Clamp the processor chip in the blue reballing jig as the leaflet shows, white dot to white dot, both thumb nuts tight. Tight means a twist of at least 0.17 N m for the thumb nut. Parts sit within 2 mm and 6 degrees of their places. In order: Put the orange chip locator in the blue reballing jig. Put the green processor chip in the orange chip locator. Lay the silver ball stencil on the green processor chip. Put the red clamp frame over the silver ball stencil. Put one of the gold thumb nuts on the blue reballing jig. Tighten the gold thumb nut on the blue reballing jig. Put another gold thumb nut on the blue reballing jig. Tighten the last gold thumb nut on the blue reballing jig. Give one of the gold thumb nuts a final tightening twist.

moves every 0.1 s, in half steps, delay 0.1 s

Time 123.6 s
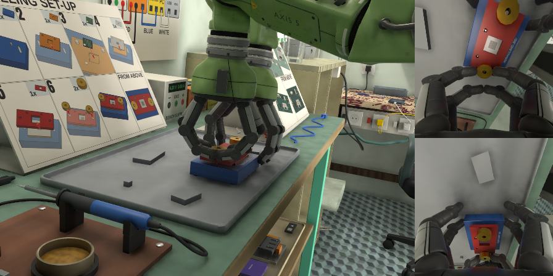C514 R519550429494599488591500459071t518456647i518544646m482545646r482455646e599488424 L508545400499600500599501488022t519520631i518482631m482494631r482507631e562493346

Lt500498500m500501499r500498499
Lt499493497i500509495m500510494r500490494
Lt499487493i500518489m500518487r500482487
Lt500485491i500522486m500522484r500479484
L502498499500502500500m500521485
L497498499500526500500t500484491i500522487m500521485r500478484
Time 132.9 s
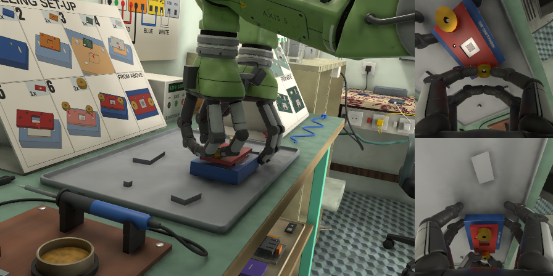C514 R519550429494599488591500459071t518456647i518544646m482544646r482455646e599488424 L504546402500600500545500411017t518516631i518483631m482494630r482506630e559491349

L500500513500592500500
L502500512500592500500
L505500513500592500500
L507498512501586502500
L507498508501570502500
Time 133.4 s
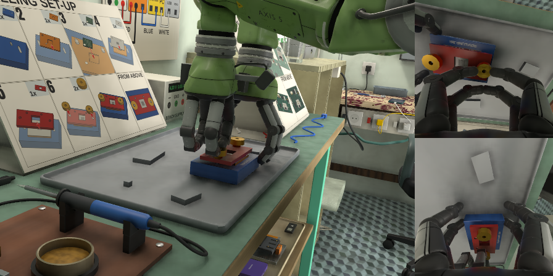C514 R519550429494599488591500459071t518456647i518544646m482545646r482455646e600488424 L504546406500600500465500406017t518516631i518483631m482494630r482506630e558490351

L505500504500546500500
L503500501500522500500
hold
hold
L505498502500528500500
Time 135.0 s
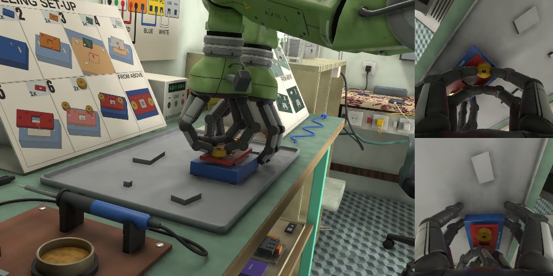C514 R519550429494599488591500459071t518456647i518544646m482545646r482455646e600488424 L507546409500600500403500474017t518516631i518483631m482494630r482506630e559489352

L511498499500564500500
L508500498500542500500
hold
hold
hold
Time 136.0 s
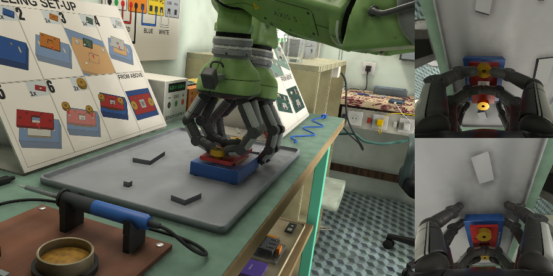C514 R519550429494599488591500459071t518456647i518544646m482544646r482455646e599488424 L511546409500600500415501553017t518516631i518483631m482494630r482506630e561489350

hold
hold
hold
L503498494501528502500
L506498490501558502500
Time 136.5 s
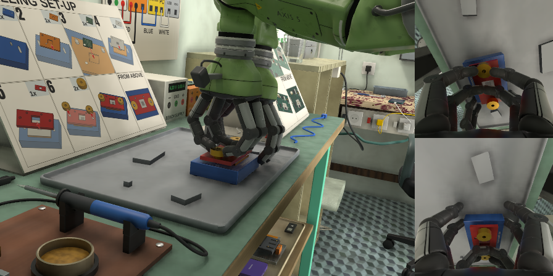C514 R519550429494599488591500459071t518456647i518544646m482545646r482455646e599488424 L511546408501600500422501563017t518516631i518483631m482494630r482506630e561488350

L508498489500570500500
L506498490500564500500i499524485r500480485
L502498492500540500500
L500498496500516500500
hold
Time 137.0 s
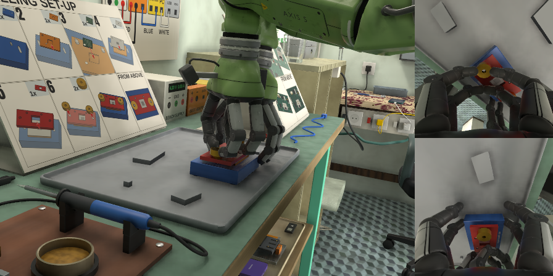C514 R519550429494599488591500459071t518456647i518544646m482544646r482455646e599488424 L513546406500600500461500592017t518516631i518483631m482494630r482506630e563488348

hold
L501498493500528500500i499524485
L501498490500558500500i499524485
L502498487500570500500i499524485
L501500488501564502500i499524485
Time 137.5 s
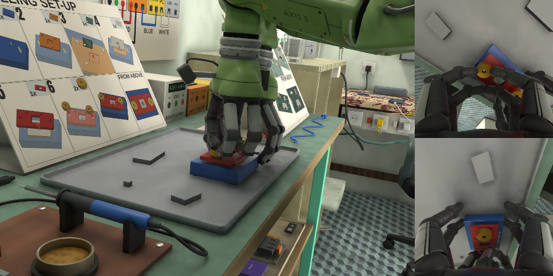C514 R519550429494599488591500459071t518456647i518544646m482544646r482455646e599488424 L513546406500600499481501598017t518516631i518483631m482494630r482506630e563488347

L498498492502540499500i499524484
L500498496500516500500i499524485
Li499524484
Li499524484
L499498498500506500500i499524484
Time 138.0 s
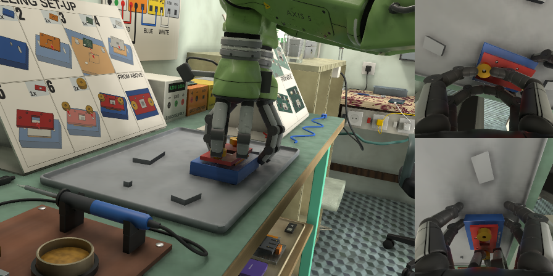C514 R519550429494599488591500459071t518456647i518544646m482545646r482455646e599488424 L513546404500600499512501599017t518516631i518483631m482494630r482506630e564488346

L499498494502530499500i499524484
L497498490502554499500i499524484
L497500490501560502500i499524484
L496500493501550502500i498524484
L497498495500530500500i498524485
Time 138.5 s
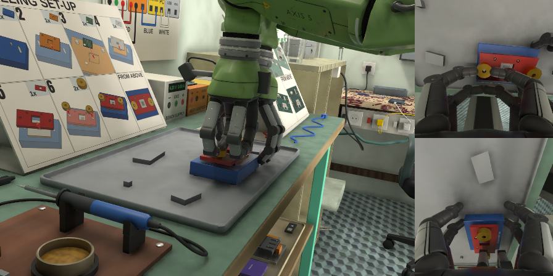C514 R519550429494599488591500458071t518456647i518544646m482545646r482455646e599488424 L513546403500600500540500592017t518517631i518483631m482494630r482506630e564487345

Li498523485
Li498523485
Li498523485
L499500498500506500500i498523485
L496500497500526500500i498524484
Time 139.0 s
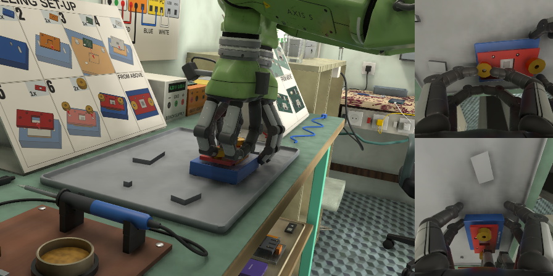C514 R519550429494599488591500458071t518456647i518544646m482544646r482455646e599488424 L512546402500600500552500586017t518517631i518483631m482494630r482506630e564487345

L494498494500548500500i498523485
L494498494500550500500i498523485
L494498497500540500500i498524484
L496498500501524502500i498523485
Li498523486
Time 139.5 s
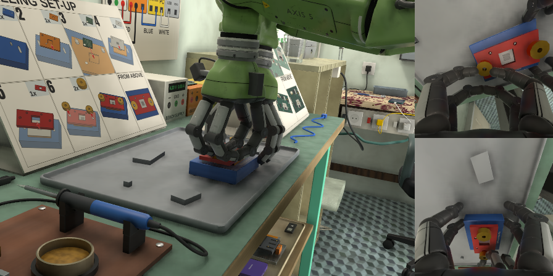C514 R519550429494599488591500458071t518456647i518544646m482544646r482455646e599488424 L512546400500600499576500565016t518516631i518484630m482494630r482506630e564486345

Li498523486
Li498523486
Lt500488493i499518490m500516489r500484489
L500498504500496500500t500496498i499507497m500506497r500494497
L500498504500488500500t500501500i500500501m500499500r500501500
L504498507500468500500t500501500i500499500
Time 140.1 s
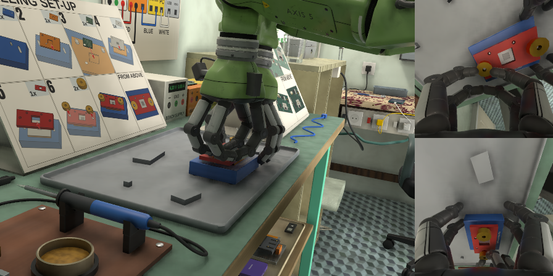C514 R519550429494599488591500458071t518456647i518544646m482544646r482455646e599488424 L511546401500600499577501563017t518517631i518484630m482494630r482506630e564486345

L506498511502444499500t500502500i500498500m500498500r500502500
L507498512502422499500t500502500i500498500m500498500r500502500
L506498515500408500500t500505499i500495499m500493500r500507500
L505498518500400500500t500508500i500491499m500486500r500515500
L502496517500402500500t501505500i500493499m500487500
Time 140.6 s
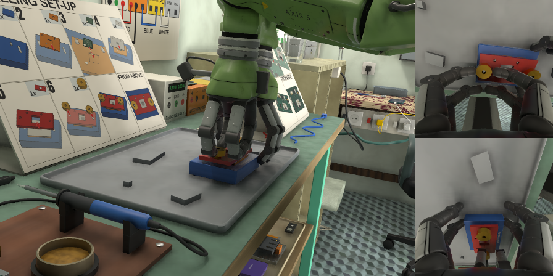C514 R519550429494599488591500458071t518456647i518544646m482544646r482455646e600488424 L512546404500600500525500597027t518522631i518479631m482488630r482511630e564487346

L500498513500418500500t501500500i500498500
L500498509501438502500i500502500
L500498504501466502500i500503500
L502498499500488500500
L502500499t500499500
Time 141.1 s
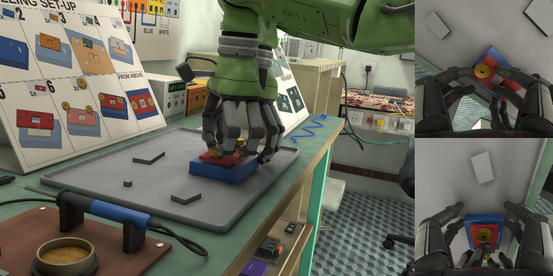C514 R519550429494599488591500458071t518456647i518544646m482544646r482455646e600488424 L512545407500600500470500595032t519524631i518476630m482477630r482523630e562488348

hold
hold
L502498499
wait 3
L503498496
L503498494
L504500495
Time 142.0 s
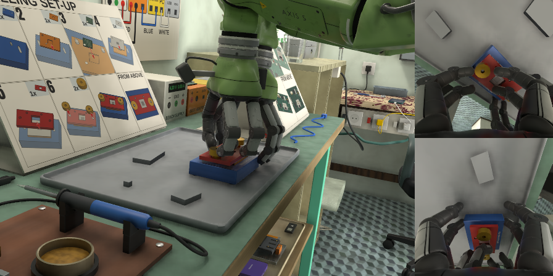C514 R519550429494599488591500458071t518456647i518544646m482544646r482455646e600488424 L512545407500600500470500595030t519523631i518477630m482477630r482523630e562488348

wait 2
L502498499
Lt500497500i500502500m500502500r500498500
Lt500495500i500504500m500505500r500495500
Li500504501
Lt500497499i500504500m500505500r500495500
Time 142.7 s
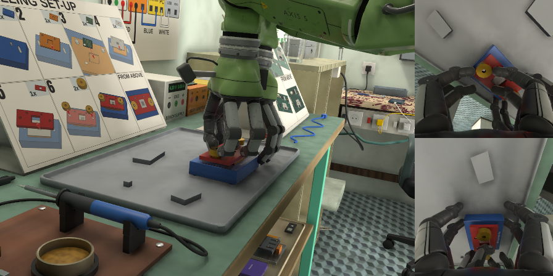C514 R519550429494599488591500458071t518456647i518544646m482544646r482455646e600488424 L512545406500600500470500595024t519519631i518479630m482480630r482520630e563488348

Lt500498500i500505500m500505500r500495500
Lt500502500i500505500m500505500r500495500
Li500499500m500505500r500495500
Lm500505500r500495500
Lm500505500r500495500
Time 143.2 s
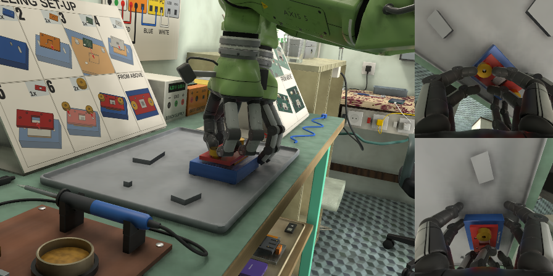C514 R519550429494599488591501458071t518456647i518544646m482544646r482455646e600488424 L512545406500600500470500595023t519520631i518481631m482487630r482513630e563488348

Lm500505500r500495500
Lm500505500r500495500
Lm500505500r500495500
Lt500492497i500509496m500507496r500493496
Lt500486494i500517491m500514490r500486490
Lt500483492i500523487m500520484r500480484
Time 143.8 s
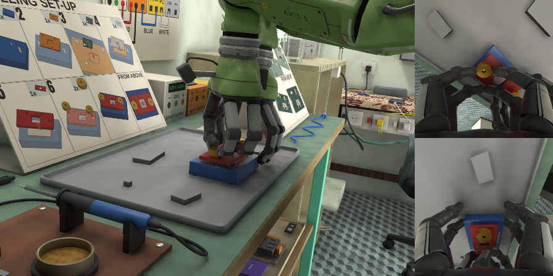C514 R519550429494599488591500458071t518456647i518544646m482544646r482455646e600488424 L512545406500600500470500595021t519518630i518482630m482494631r482506631e563488348

hold
L503500496500504500500i500523487m500520485r500480485
L503500494500526500500t499485491m500519486
L503500489500548500500i500523486
L502502492500538500500
hold
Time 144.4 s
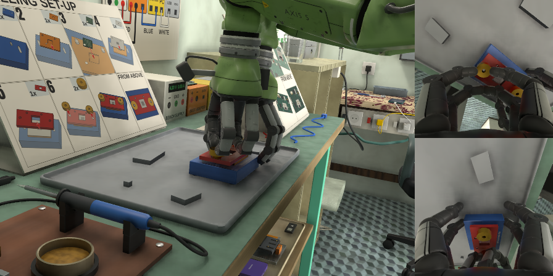C514 R519550429494599488591500458071t518456647i518544646m482544646r482455646e600488424 L512545406500600500487500599018t518516631i518482630m482495629r482505629e563488347

hold
hold
L502502495499516498500
L503502494499528498500
L502502495500522500500
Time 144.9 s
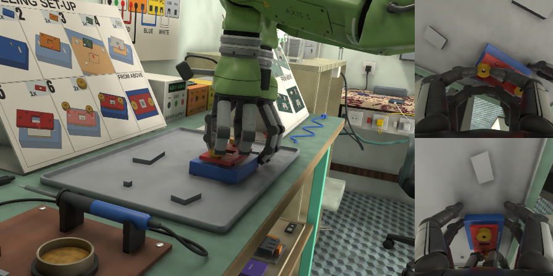C514 R519550429494599488591500458071t518456647i518544646m482544646r482455646e599488424 L512545405500600500497500600017t518516630i518483630m482495629r482505629e563488347

hold
hold
L503502496500514500500
L502502495500526500500
L502502495499520498500
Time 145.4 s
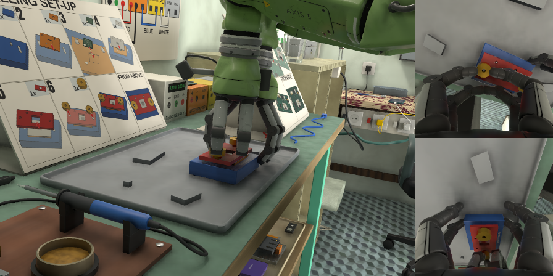C514 R519550429494599488591500458071t518456647i518544646m482544646r482455646e599488424 L513545405500600501509500600017t518516630i518483630m482495629r482505629e564488346

hold
hold
L502504495500516500500
L501504493500526500500
L502504495500522500500
